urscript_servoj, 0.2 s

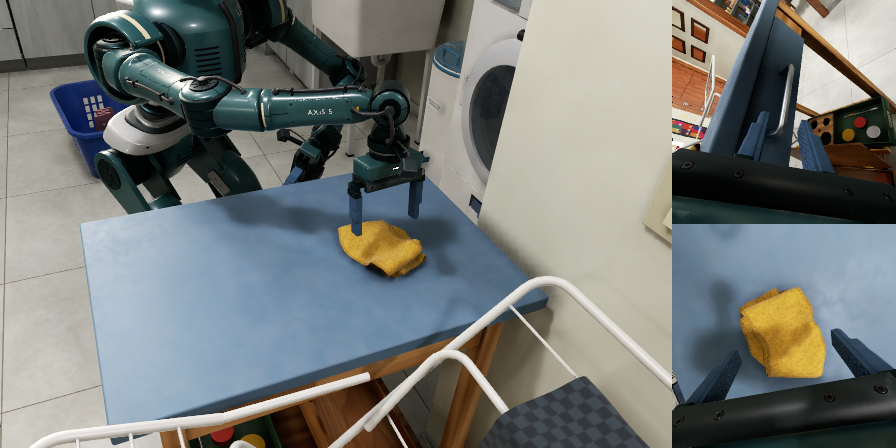R joints 93 20 -82 44 79 -95 54, 650 -232 899, 12 -8 -99, -51 -86 1, 110. L joints 46 34 -82 109 98 -18 -122, 346 -96 760, 3 -96 -28, -33 26 -91, 36. Torso joints 266. Base. Camera 945 -1002 1494, -36 71 -60, 87 49 5
servoj([1.6287, 0.3542, -1.4281, 0.7760, 1.3723, -1.6494, 0.9429]) # right
rq_move(1) # right
servoj([0.7954, 0.5937, -1.4280, 1.9066, 1.7038, -0.3156, -2.1222]) # left
rq_move(172) # left
set_torso([0.266])
set_base([0.000, 0.000, 0.0000])

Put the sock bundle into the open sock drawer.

servoj([1.5810, 0.3735, -1.4305, 0.8310, 1.3586, -1.6140, 0.9801]) # right
servoj([0.8217, 0.5225, -1.4731, 1.8541, 1.6465, -0.2789, -2.0597]) # left
set_base([0.000, 0.000, 0.0003])
